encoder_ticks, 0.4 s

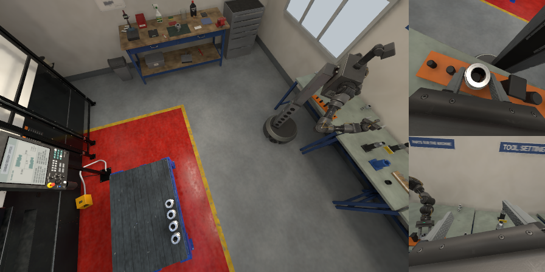R joints -12 60 25 131 -36 17 -123, 449 -314 1291, 60 80 -7, 78 -56 28, 110. L joints 50 38 -99 106 -41 -2 -155, 284 95 880, -31 -60 -74, -89 46 -1, 51. Torso joints 915. Base. Camera -566 -1685 2422, -22 33 -92, 85 53 -1
1913,2734,2332,3533,1633,2241,644,110,2612,2480,925,3251,1580,2029,285,51,915,0,0,2048

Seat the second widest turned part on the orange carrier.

1912,2734,2333,3534,1633,2241,644,110,2589,2464,918,3197,1599,2044,247,65,915,0,0,2048
